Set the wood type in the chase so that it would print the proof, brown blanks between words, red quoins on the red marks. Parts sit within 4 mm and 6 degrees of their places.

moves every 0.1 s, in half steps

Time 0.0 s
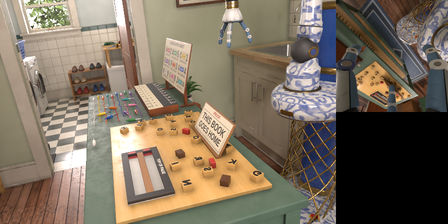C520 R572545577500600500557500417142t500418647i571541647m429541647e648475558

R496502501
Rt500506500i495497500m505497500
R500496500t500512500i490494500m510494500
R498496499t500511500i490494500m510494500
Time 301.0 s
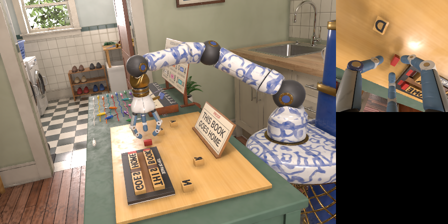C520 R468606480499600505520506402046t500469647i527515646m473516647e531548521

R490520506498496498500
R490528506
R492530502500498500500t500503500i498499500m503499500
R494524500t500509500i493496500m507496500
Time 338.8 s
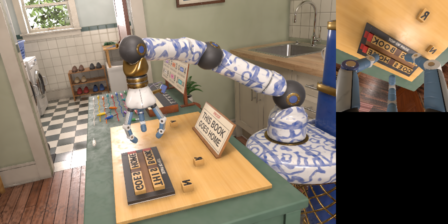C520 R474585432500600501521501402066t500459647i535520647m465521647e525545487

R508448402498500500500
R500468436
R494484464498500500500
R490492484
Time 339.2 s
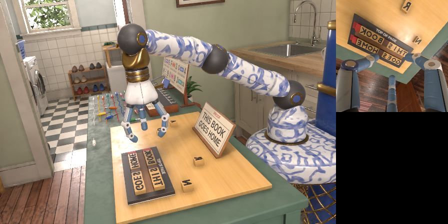C520 R476579420500600500521500402066t500458647i536521647m465521647e527546470

hold
hold
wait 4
R490500496
hold
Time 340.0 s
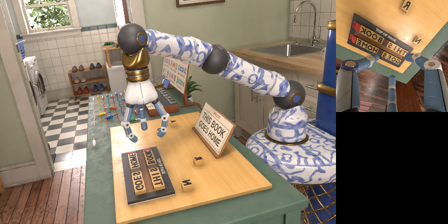C520 R476579420500600500521500402066t500458647i536521647m465521647e527546470

hold
hold
hold
hold
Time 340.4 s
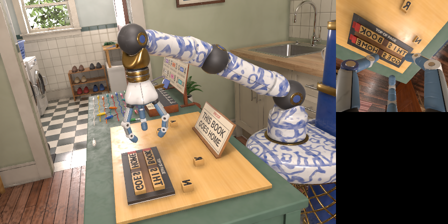C520 R476579420500600500521500402066t500458647i536521647m465521647e527546470

hold
hold
hold
hold
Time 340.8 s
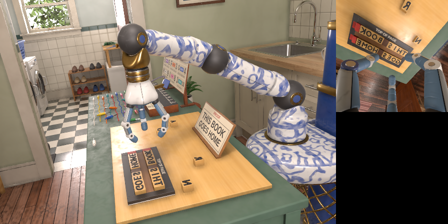C520 R476579420500600500521500402066t500458647i536521647m465521647e527546470

done
